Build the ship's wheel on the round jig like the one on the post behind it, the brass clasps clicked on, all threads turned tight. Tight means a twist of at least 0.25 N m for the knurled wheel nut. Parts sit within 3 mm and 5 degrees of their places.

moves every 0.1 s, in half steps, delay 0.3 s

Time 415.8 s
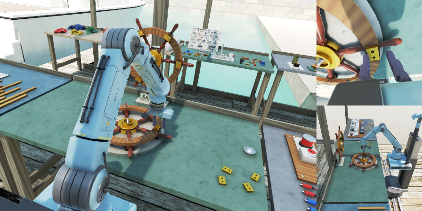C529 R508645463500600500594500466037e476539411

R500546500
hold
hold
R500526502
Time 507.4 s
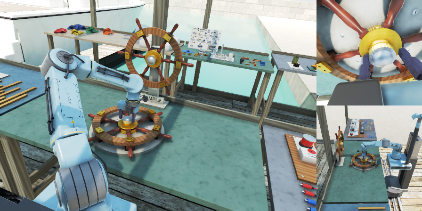C529 R478648472500600499409500540062e419565426

R497414490
R491394479
R485394464
R483410458
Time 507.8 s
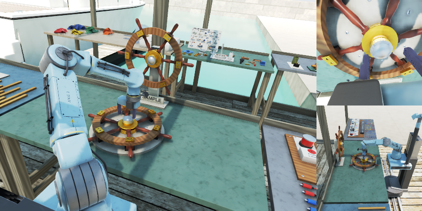C529 R479639471500600499408500540072e420561424

R488442467
R496472482
R497492494
hold
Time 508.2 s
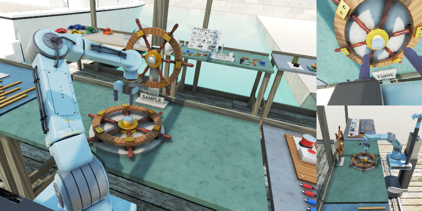C529 R476618464500600499408500540072e419547411

R500500500
hold
hold
hold
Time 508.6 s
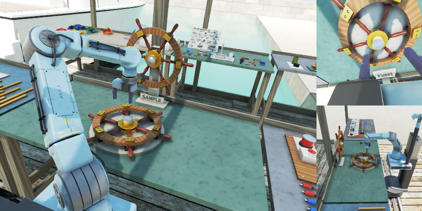C529 R475616462500600499409501540072e419545408

hold
hold
hold
hold
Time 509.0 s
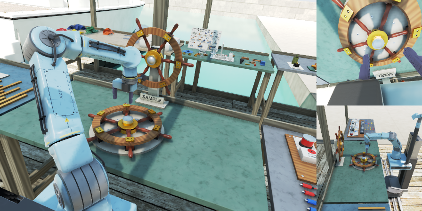C529 R475616462500600499409501540072e419545408

hold
hold
hold
hold
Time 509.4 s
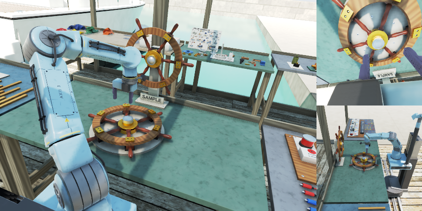C529 R475616462500600499409501540072e419545408

done
